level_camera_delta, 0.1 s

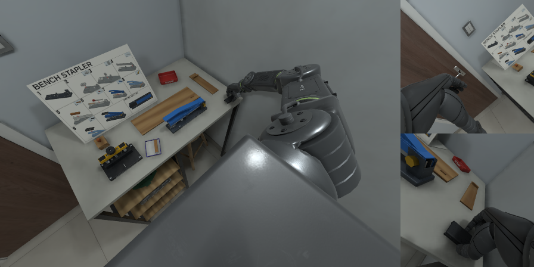R 174 657 642, 0 100 0, -59 0 81, 15, tips 13 19 104, 13 56 105, 6 37 57, -8 34 51, -18 33 46. L -527 272 0, 0 100 0, 68 0 -73, 81, tips 13 10 103, 18 -89 104, 3 -90 105, -11 -90 102, -24 -88 86. Base. Camera 674, 0 85 52, 100 0 0

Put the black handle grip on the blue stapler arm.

R487472499500500500485t501512497i502488497m500500497r500500498l500501498 L500500500 B500500500
